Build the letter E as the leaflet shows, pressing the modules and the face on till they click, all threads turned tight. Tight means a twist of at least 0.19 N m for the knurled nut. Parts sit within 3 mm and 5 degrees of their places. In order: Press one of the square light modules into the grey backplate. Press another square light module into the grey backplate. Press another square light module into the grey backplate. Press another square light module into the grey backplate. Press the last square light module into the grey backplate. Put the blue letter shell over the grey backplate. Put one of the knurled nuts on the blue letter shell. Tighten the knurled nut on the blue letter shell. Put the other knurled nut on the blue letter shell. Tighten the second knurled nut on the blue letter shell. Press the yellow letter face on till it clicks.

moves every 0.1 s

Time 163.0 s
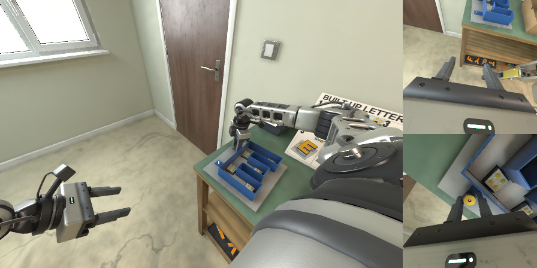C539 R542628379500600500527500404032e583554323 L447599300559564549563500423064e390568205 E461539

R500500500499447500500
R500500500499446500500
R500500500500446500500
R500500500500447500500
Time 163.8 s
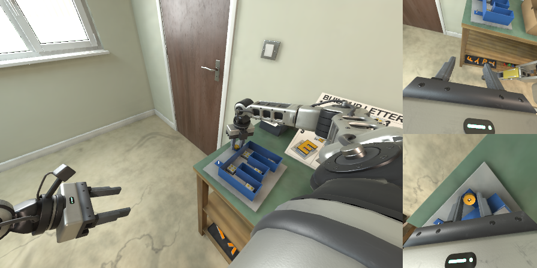C539 R542628379500600500595500532032e583553324 L447599300559564549563500423064e390568205 E461539

R500500500500447500500
R500500500500447500500
R500500500499446500500e499496502
R500500500499446500500
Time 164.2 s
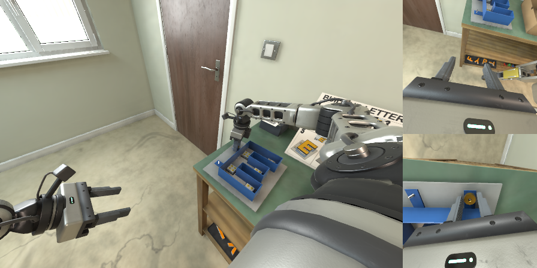C539 R542628379500600500542500591032e583552324 L447599300559564549564500423064e390568205 E461539

R500500500500447500500
R500500500500447500500
R500500500500446500500
R500500500500446500500
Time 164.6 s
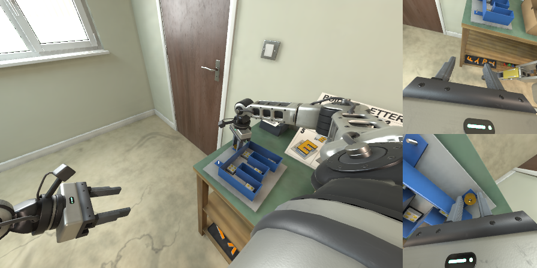C539 R542628379500600500464500593032e583551324 L447599300559564549563500423064e390568205 E461539

R501500500500447500500
R500499500500447500500
R500500500500446499500
R500500500500446499500
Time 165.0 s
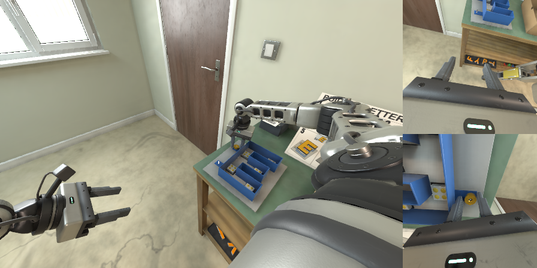C539 R542628379500600501412500547032e583551324 L447599300559564549563500423064e390568205 E461539

R500500500499450500500
R500500500499469500500
R500501500500489500500
hold
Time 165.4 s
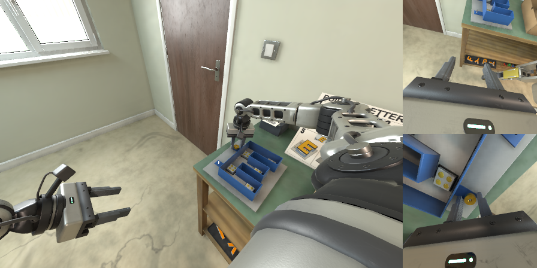C539 R542628379500600500400500501032e583551324 L447599300559564549564500423064e390568205 E461539

hold
R500499500500501500468
R500498500499504500500
R500499500500523500500
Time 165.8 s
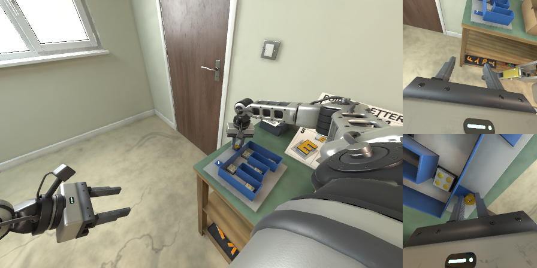C539 R542628379500600500400500503024e583551324 L447599300559564549563500423064e390568205 E461539

R500499500500543500500
R500499500500552500500
R500499500500553500500
R500499500500553500500
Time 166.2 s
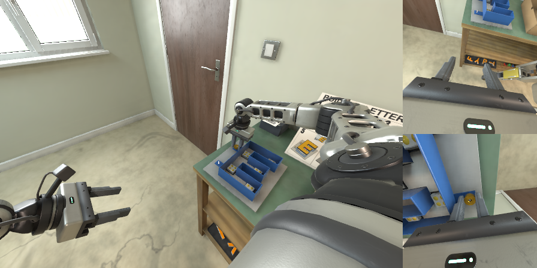C539 R542628379500600500434500575024e583551324 L447599300559564549563500423064e390568205 E461539

R500499500500554500500
R500499500500554499500
R500499500500554499500
R501499500500554500500
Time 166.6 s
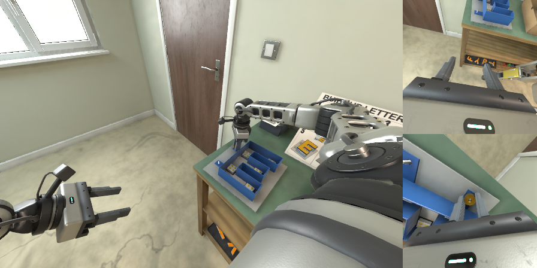C539 R542628379500600500509500600024e583552324 L447599300559564549563500423064e390568205 E461539

R501499499501554500500
R500499499501553499500
R500499499500553499500
R500499499500554500500
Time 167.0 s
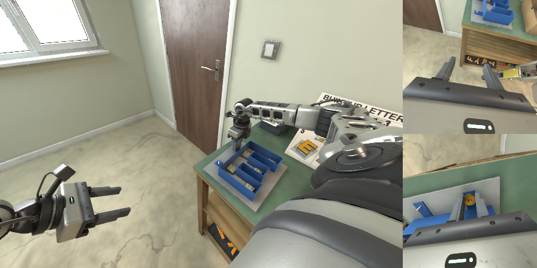C539 R542628379500600500571500570024e583552324 L447599300559564549563500423064e390568205 E461539

R500499499500554500500
R500499499500553500500
R500499499500553500500
R500499499500554500500e500497501
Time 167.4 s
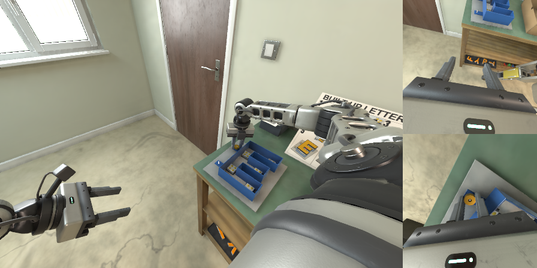C539 R542628380500600500599500487024e583553324 L447599300559564549563500423064e390568205 E461539

R500499499500554500500
R500499499500554500500
R500499499500554500500
R499499499500553499500
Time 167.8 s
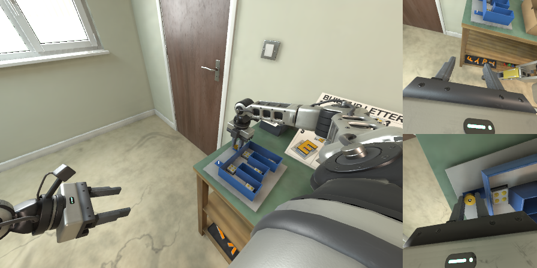C539 R542628379500600500566500425024e583553324 L447600300559564549564500423064e390568205 E461539

R499499499500553499500
R499499499500554500500
R499499499500554500500
R499499499500553500500
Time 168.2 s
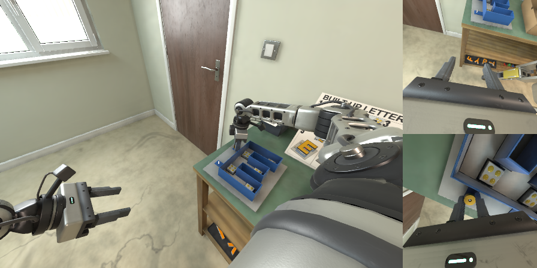C539 R542628379500600500492500400024e583553323 L447600300559564549563500423064e390568205 E461539

R499499499500550500500
R499499500500531500500
R499499500500511500500
hold
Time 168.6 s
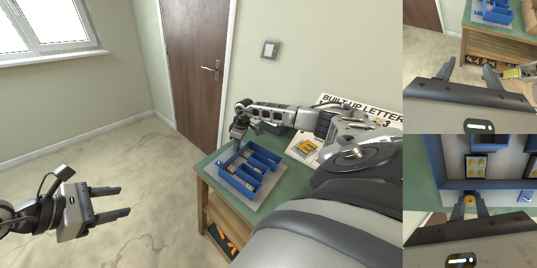C539 R542628379500600499447500415024e583554323 L447599300559564549563500423064e390568205 E461539

hold
R499499500500500500510
R499499500500500500508
hold
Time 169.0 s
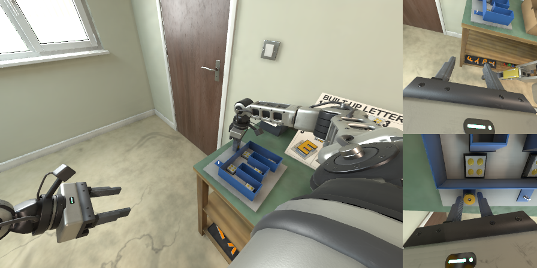C539 R541628379500600499446500416033e583554324 L447599300559564549563500423064e390568205 E461539

hold
hold
R500500500501500500500
R500499500501496500500
R500499500500477500500
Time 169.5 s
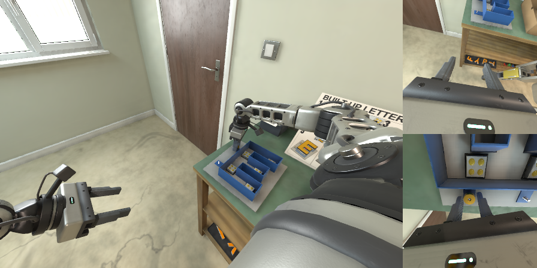C539 R541627379500600500448500414032e583554323 L447600300559564549563500423064e390568205 E461539

R500499500500457500500
R500500500500449500500
R500500500500447500500
R500500500500446500500
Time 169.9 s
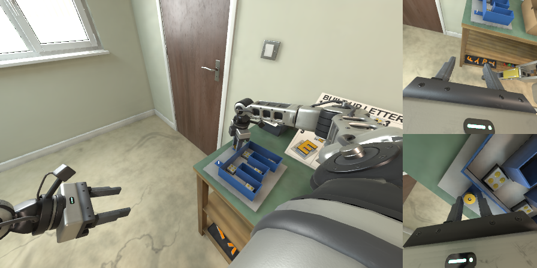C539 R541627379500600500527500404032e583553323 L447599300559564549563500423064e390568205 E461539

R500500500500446500500
R500500500500446500500
R500500500500447500500
R500500500500447499500
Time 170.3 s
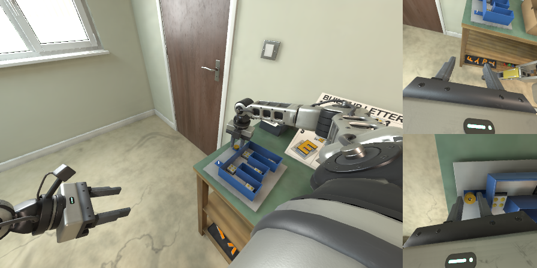C539 R541627379500600500588500453032e583553324 L447599300559564549563500423064e390568205 E461539

R500500500500446499500
R500500500500446500500
R500500500500447500500
R500500500500447500500
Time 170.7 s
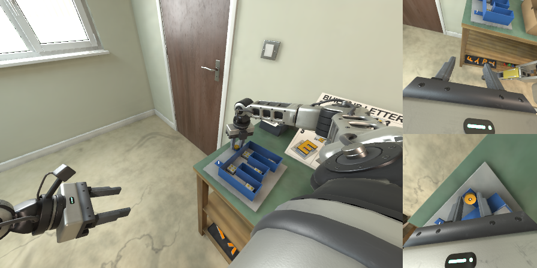C539 R541627379500600500595500531032e583552324 L447599300559564549563500423064e390568205 E461539

R500500500500446500500
R500500500500446500500
R500500500500446500500
R500500500500447500500
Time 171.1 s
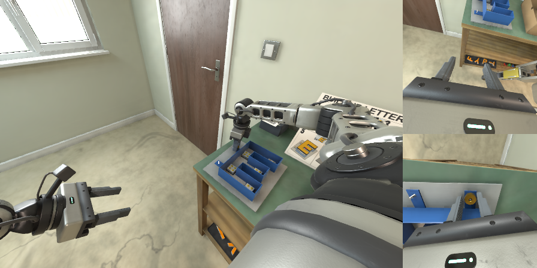C539 R541627379500600501543499590032e583552324 L447599300559564549563500423064e390568205 E461539

R500500500500447500500
R500500500500446500500
R500500500500446499500
R500500500500447499500
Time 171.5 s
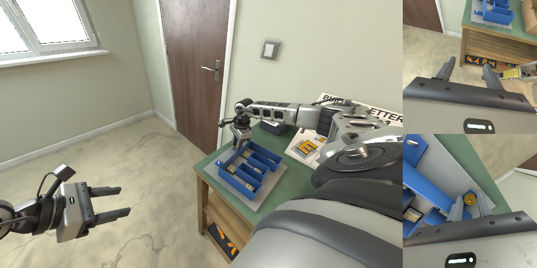C539 R541627379500600501464499593032e583552324 L447599300559564549563500423064e390568205 E461539

R500500500499447500500
R500500500499446500500
R500500500500446500500
R500500500500447500500
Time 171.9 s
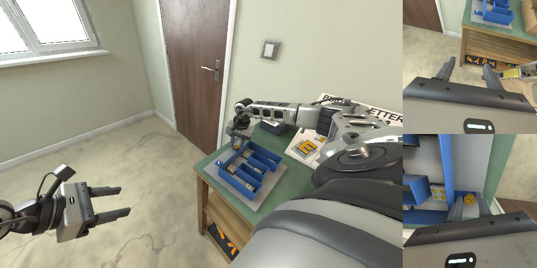C539 R541627379500600500408500538032e583551324 L447599300559564549563500423064e390568205 E461539

R500500500500450500500
R500500500500469500500
R500500500500489500500
hold
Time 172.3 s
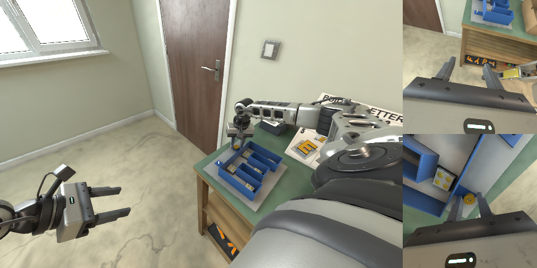C539 R541627379500600500400500501032e583551324 L447599300559564549563500423064e390568205 E461539

hold
R501500500500501499468
R501501500500504499500
R500501500500523500500
